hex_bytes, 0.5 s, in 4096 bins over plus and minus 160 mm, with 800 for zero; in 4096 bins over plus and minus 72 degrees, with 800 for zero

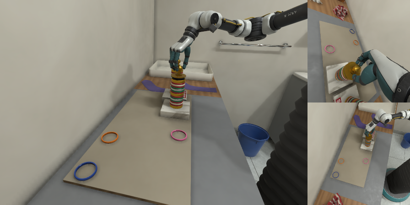R 127 183 734, 1 100 1, -82 1 -57, 37, tips 15 21 124, 24 72 125, 6 73 126, -10 40 66, -22 39 60. Base. Camera 438, 1 45 89, 100 -2 0

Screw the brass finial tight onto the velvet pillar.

8028148097FB7FF475C1680085B7FE8017C48028007B07F6800800800800800800800800800
